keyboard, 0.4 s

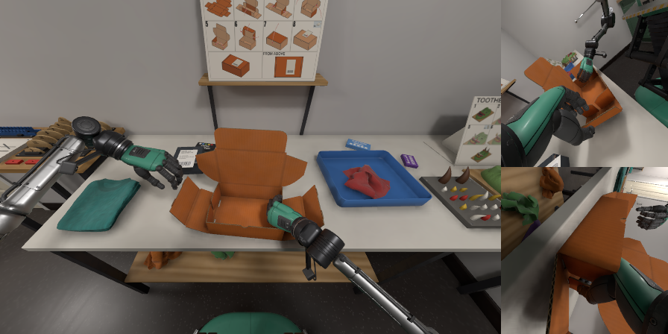R 104 496 322, 22 50 84, -97 7 21, 0, tips 16 39 124, 20 52 125, 4 53 125, -12 53 121, -28 50 109. L -247 382 325, 23 97 -1, -97 23 9, 32, tips 15 -23 124, 21 -70 126, 4 -70 125, -13 -71 122, -28 -72 110. Base. Head 0 38. Camera 535, 0 69 73, 100 0 0

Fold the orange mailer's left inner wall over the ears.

R> little 1 -1 0 L> a13 f64 w4 k1 l7 thumb 0 2 0 index 0 -1 0 middle 0 -1 0 little 0 -2 0
